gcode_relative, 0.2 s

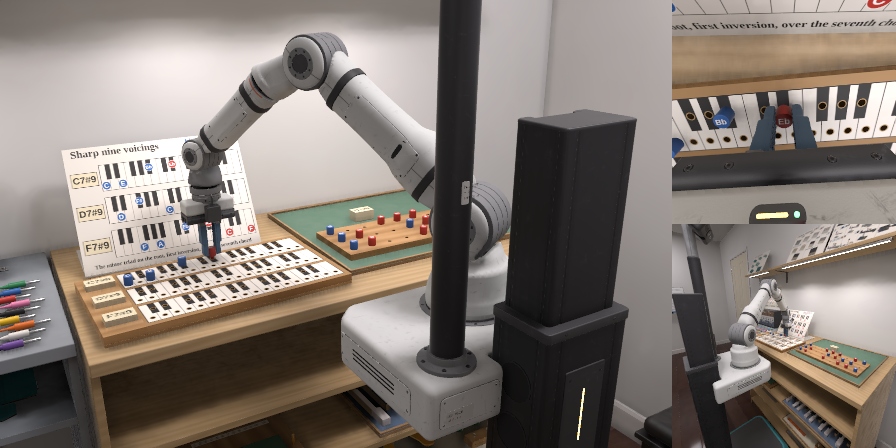R 608 290 48, -1 0 -100, 3 -100 0, 17. Base. Camera -757 701 586, 83 -45 -33, -48 -88 -2

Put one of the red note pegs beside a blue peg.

G91 G1 X-0.2 Y0.0 Z-5.4 A0.0 B0.0 C0.0 S0.3
